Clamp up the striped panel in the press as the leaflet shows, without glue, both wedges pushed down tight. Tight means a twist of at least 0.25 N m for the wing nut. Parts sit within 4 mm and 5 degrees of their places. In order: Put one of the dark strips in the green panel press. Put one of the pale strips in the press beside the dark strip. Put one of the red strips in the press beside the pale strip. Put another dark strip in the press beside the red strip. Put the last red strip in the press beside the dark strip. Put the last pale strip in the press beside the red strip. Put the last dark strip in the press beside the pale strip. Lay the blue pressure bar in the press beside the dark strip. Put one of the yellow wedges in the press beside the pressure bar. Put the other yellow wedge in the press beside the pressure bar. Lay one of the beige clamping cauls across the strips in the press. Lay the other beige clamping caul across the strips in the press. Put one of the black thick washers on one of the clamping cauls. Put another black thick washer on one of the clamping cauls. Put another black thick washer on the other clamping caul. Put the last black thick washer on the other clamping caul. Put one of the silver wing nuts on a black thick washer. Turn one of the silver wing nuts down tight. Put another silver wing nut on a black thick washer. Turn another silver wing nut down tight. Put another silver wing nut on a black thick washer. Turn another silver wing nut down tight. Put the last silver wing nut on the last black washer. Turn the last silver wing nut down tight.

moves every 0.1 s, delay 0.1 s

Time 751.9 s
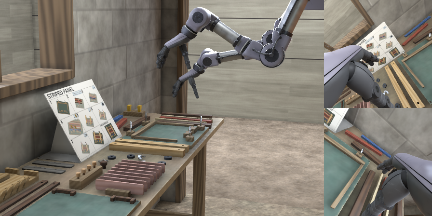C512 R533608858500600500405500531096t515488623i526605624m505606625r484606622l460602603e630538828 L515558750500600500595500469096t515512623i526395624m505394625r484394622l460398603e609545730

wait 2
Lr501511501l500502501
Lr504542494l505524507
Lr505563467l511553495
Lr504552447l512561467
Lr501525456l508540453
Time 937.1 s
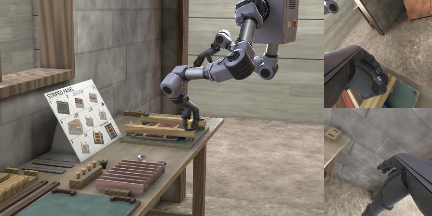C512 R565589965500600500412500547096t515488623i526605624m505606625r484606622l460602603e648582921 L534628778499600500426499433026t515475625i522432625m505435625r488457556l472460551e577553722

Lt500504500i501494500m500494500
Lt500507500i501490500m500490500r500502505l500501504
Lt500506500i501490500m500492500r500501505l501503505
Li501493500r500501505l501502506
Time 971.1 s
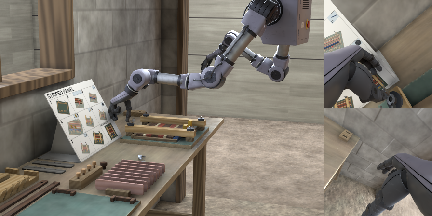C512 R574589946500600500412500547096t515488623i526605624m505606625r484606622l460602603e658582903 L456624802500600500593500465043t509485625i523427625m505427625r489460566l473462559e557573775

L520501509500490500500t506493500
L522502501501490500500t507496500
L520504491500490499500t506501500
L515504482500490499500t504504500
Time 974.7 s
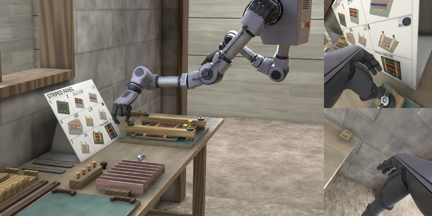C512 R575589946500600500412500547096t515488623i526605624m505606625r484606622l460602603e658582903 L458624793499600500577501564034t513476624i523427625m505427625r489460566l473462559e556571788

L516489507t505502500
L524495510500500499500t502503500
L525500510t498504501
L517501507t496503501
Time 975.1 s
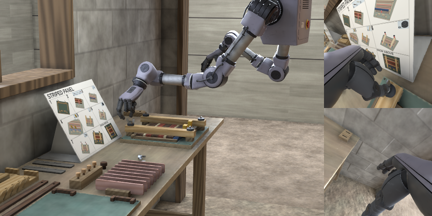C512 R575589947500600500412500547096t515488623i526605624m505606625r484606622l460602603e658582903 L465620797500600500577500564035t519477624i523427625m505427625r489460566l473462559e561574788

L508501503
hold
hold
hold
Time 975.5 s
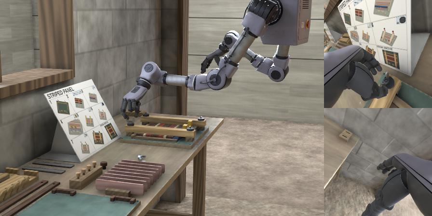C512 R574589947500600500412500547096t515488623i526605624m505606625r484606622l460602603e658582903 L468620798500600500577500564038t515480625i523427625m505427625r489460566l473462559e565576789

L500502501500497500500t500495500i500503500m500503500
L500504501500495500500t500494500i500505500m500505500
L500506501500496500500t500494500
L500507500t500494500i500505500m500505500
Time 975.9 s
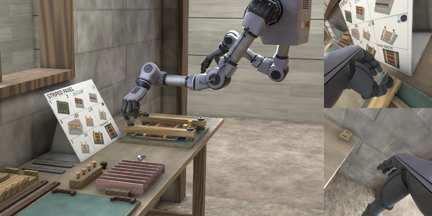C512 R574589947500600500412500547096t515488623i526605624m505606625r484606622l460602603e658582903 L468621798500600500573500568030t515475625i522430625m505430625r489460566l473462559e565576790

L500507499i500505500m500505500
L500507500500502500500t500496499i500502500m500502500
L499504500500513500500t501484495i499508498m500507497r500499498l500500498
L499501499500524500500t500499500i500501500m500501500r500499500l500500501
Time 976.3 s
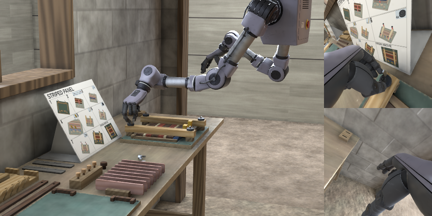C512 R574589947500600500412500547096t515488623i526605624m505606625r484606622l460602603e658582903 L468624798500600500575500566020t515470624i522435625m505435625r489460566l473462559e565576790

L500500498500529500500t500492498i500505499m500505499r500500499l500500499
L500500499500530500500t500490497i500506498m500504499r500500497l500500497
L499500499500530500500t499491497i500505498m500504498r500500497l500500497
L499500499500530500500t499495499i500504499m500501500r500500497
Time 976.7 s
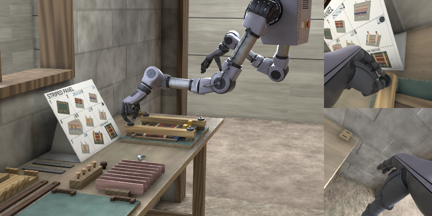C512 R575589947500600500412500547096t515488623i526605624m505606625r484606622l460602603e658582903 L468624798500600500596500528010t517464623i522437625m505441623r489460563l473462557e569580782

L499500499501530500500t498499500i500503500m500498501r500500497l500500498
L499500499501530500500t499502501i500502500
L499500500501530500500t498502500m500498501r500499498
L499501500500529500500t497502500i500501500m500498501l500499499
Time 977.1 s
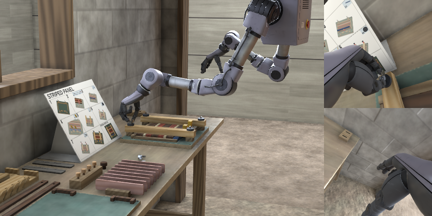C512 R574589947500600500412500547096t515488623i526605624m505606625r484606622l460602603e658582903 L467624798500600500599500483011t518464623i522437625m505440624r489459560l473462555e570580773

L500501500500526500500t497502500r500500501l500499500
L500500500501521500500r500500502l500500501
L500501500501518500500t496502501r500501503l500500502
L501501501501515500500l500500502
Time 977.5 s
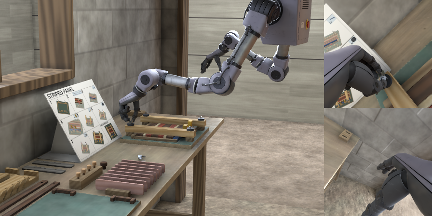C512 R574589946500600500412500547096t515488623i526605624m505606625r484606622l460602603e658582903 L467624798500600500587500450014t520466623i522436626m505438625r489459561l473462555e566579766

L501501501500514500500m500499500r500500502l500500502
L501501501500514499500
L501501501501513499500t495502500i500500499r500500501
L501501501501513500500r500500501l500500501
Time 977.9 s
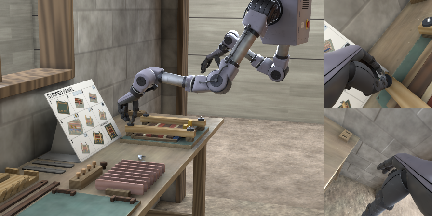C512 R574589947500600500412500547096t515488623i526605624m505606625r484606622l460602603e658582903 L466624798500600500575500433015t521467624i522436626m505437625r489459563l473462557e563576763

L502501501500513500500
L501501501500511500500i500501500
L501501501501507499500t494501500i500502500
Lt494499500i500503500m500501500r500500499l500500499
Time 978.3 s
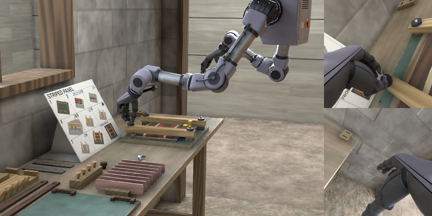C512 R574589946500600500412500547096t515488623i526605624m505606625r484606622l460602603e658582903 L466624798499600500563500422016t522467624i522436625m505437625r489459564l473462558e559574762

Lr500500498
L502501501500501500500t493500500i500502500l500500498
L502501501500499500500t494501500l500500499
L503500501500487500500t494503500i500500499m500498500r500500501l500500501
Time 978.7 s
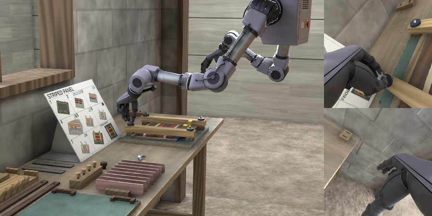C512 R574589946500600500412500547096t515488623i526605624m505606625r484606622l460602603e658582903 L466624798500600500563500422015t522467624i522436626m505438625r489459562l473462556e559574762

L503496500500476500500t494506500i500497499m500495500r500500503l500501502
L502482500500482500500t494508501i501495500m500493501r500501504l500501503
L501470496500491500500t497507500i500496500
L504474476500489500500
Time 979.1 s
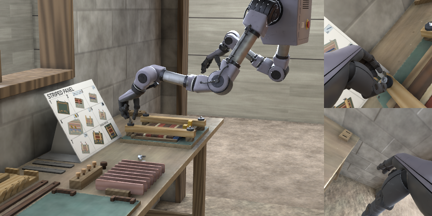C512 R575589947500600500412500547096t515488623i526605624m505606625r484606622l460602603e658582903 L467619798500600501580500440026t516473624i522432625m505432625r489460565l473463559e563577762

L511488455500483500500m500499500
L515496444500480500500
L514498443500479500500
L513497443500478500500
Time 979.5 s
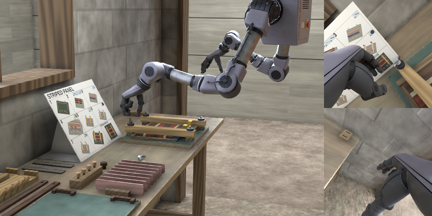C512 R575589947500600500412500547096t515488623i526605624m505606625r484606622l460602603e658582903 L472614778500600500593500462030t515476624i522430625m505431625r489460566l473463559e570577747

L514497443500479500500
L514498443500479500500
L514499443500478500500
L514500442500478500500
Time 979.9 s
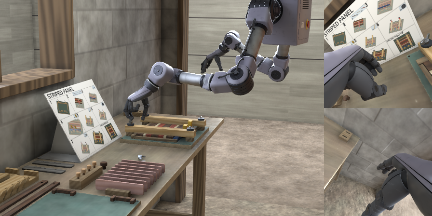C512 R575589947500600500412500547096t515488623i526605624m505606625r484606622l460602603e658582903 L478613753499600500600501494030t515476624i522430625m505431625r489460566l473463559e578568723

L514502443500479499500
L514503443500478499500
L513503443500477500500
L513503443500478500500
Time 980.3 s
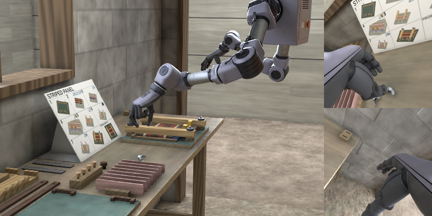C512 R574589947500600500412500547096t515488623i526605624m505606625r484606622l460602603e658582903 L484613728500600500596500527030t515476624i522430625m505431625r489460566l473463559e581550703

L513504444500479500500
L512512450500481500500
L509522463500486500500
L507533480500491500500
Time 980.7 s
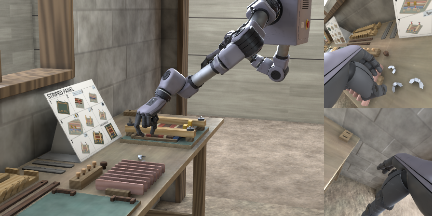C512 R574589946500600500412500547096t515488623i526605624m505606625r484606622l460602603e658582903 L489617705500600500584500554030t515476624i522430625m505431625r489460566l473463559e579530694

L503540494
L500537502
L499528503
L499516502
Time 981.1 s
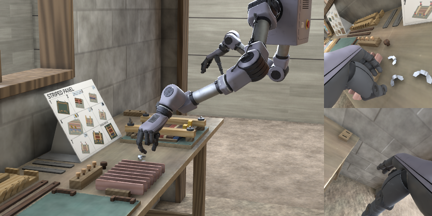C512 R575589947500600500412500547096t515488623i526605624m505606625r484606622l460602603e658582903 L490633702500600500581500558030t515476624i522430625m505431625r489460566l473463559e586552703

hold
hold
hold
L499504510500499500500
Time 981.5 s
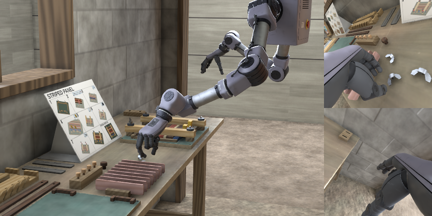C512 R574589947500600500412500547096t515488623i526605624m505606625r484606622l460602603e658582903 L490635702499600500582500558030t515476624i522430625m505431625r489460566l473463559e587557707

L498508518500497499500
L497512517
L498514510
L500512504
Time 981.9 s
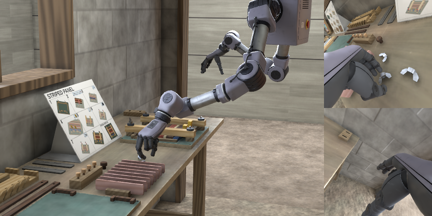C512 R574589947500600500412500547096t515488623i526605624m505606625r484606622l460602603e658582903 L489639708500600500580500560030t515476624i522430625m505431625r489460566l473463559e587563713

L500507501
L500505500
L501504500
L501504498
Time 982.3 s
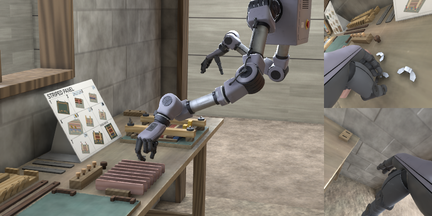C512 R574589946500600500412500547096t515488623i526605624m505606625r484606622l460602603e658582903 L488641709500600499580500560029t515476624i522432625m505433624r489460566l473463559e586566716

L499504497m500497502
L498504497i500497501m500496502
L498504497i500496501
L498504498501499500500i500498500m500493503
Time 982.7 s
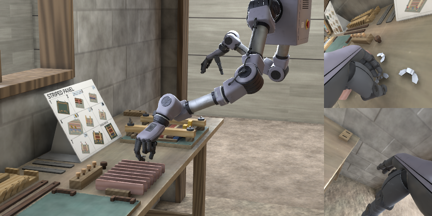C512 R574589946500600500412500547096t515488623i526605624m505606625r484606622l460602603e658582903 L487641707500600499580500560028t515476624i522431625m505435623r489460566l473463559e585566716

L497504498i500501500m500492504
L497505499i500501500
L496503497m500501499
L494500495m500503499
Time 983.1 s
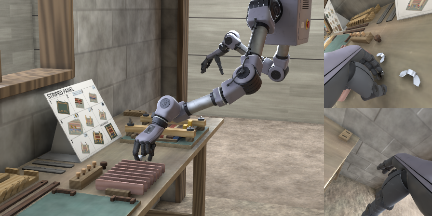C512 R575589947500600500412500547096t515488623i526605624m505606625r484606622l460602603e658582903 L486643706500600500580500561032t515476624i522430626m505427627r489460566l473463559e584567718

L493498494m500503499
L495498496
L498499498
hold
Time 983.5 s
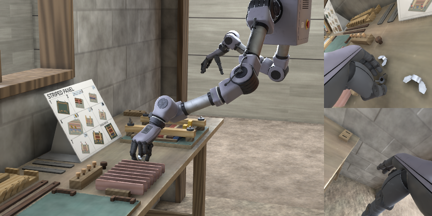C512 R574589947500600500412500547096t515488623i526605624m505606625r484606622l460602603e658582903 L484642704500600500580500561031t515476624i522431626m505430626r489460566l473463559e581567719

hold
L499505500500498500500
L498509501500497500500
L499507502500498500500
hold
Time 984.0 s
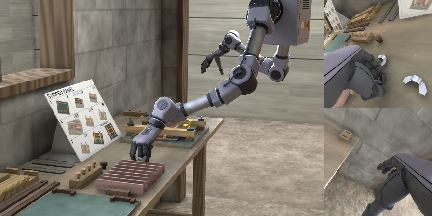C512 R574589947500600500412500547096t515488623i526605624m505606625r484606622l460602603e658582903 L483644704500600500578500562031t515476624i522431626m505430626r489460566l473463559e580568721

L501501499
hold
Li500502500m500502500
Lt500496501i499505500m500506500
Li499506500
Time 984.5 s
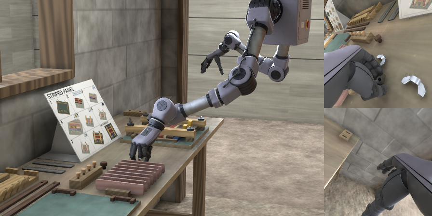C512 R574589947500600500412500547096t515488623i526605624m505606625r484606622l460602603e658582903 L483645705500600500578500563030t515476624i522431626m505432626r489460566l473463559e580568722

Lt500496500i499506500m500506500
Lt500494500i499506500m500506500
Lt500493500i499506500m500506500
Li499506500m500506500
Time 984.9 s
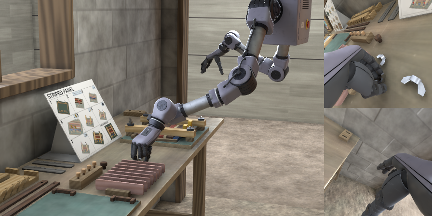C512 R574589947500600500412500547096t515488623i526605624m505606625r484606622l460602603e658582903 L483645705500600500578500563019t515473625i522439626m505440626r489460566l473463559e580568721

Lt500492499i499506499m500506499
Lt500491499i499506500m500506500
Lt500494498i500502499m500501499
Lt501488497i500504499m500503498r500500499l500500499
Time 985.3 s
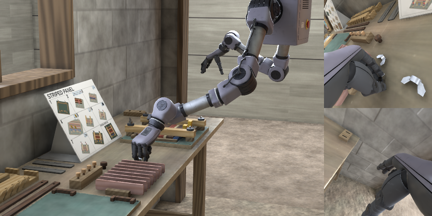C512 R574589947500600500412500547096t515488623i526605624m505606625r484606622l460602603e658582903 L483644705500600501578500563012t514471626i521444626m505445626r489460566l473463559e580568721

Lt502483495i500506497m500505496r500500497l500500498
L500499499t502480494i499508497m500507496l500500497
L500486499r500500497
L500470499t502482495m500508497r500500497l500500498
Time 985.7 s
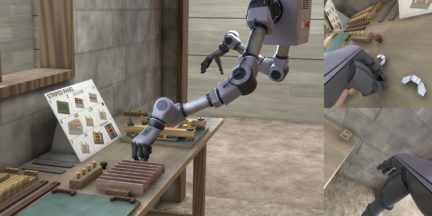C512 R575589947500600500412500547096t515488623i526605624m505606625r484606622l460602603e658582903 L484644705500600500578500563010t515469625i521444626m505444625r489460563l473463557e580568721

L499455500t502485495l500500498
L500447503500503500500t502483495m500509496r500500497l500500498
L503451514500514500500r500500497l500500498
L506463527500526499500l500499498
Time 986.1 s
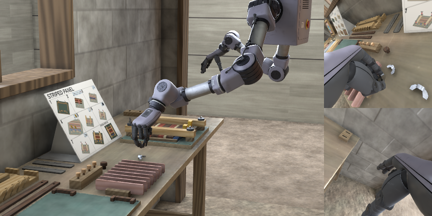C512 R574589947500600500412500547096t515488623i526605624m505606625r484606622l460602603e658582903 L484624706499600499581501559009t515468625i521444626m505444626r489460560l473463555e582556707

L509479537501533499500r500499497l500499498
L510490542501537499500
L511497542501539499500
L510498542501539499500r500498499l500499499
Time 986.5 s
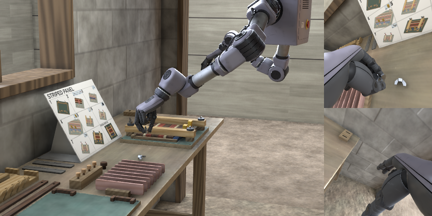C512 R575589947500600500412500547096t515488623i526605624m505606625r484606622l460602603e658582903 L488616721500600499599500513009t515468625i521444626m505444626r488459557l473462552e580533694

L510498540501539499500
L511498540501539500500
L513498537501537500500
L514498533501534500500l500499499
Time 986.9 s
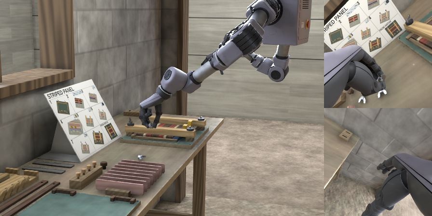C512 R574589947500600500412500547096t515488623i526605624m505606625r484606622l460602603e658582903 L493615738500600499591500458009t515468625i521444626m505444626r488458556l472461552e577527693

L516498532501535500500
L519499532500536500500
L524500532500537500500
L529500532501538499500
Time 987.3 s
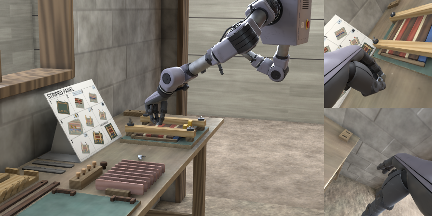C512 R574589947500600500412500547096t515488623i526605624m505606625r484606622l460602603e658582903 L500615752499600499557499418009t515468625i521444626m505444626r488458556l472460551e574526694

L531500530501538499500
L532501529501538499500
L533502528501538499500
L534502529501539499500
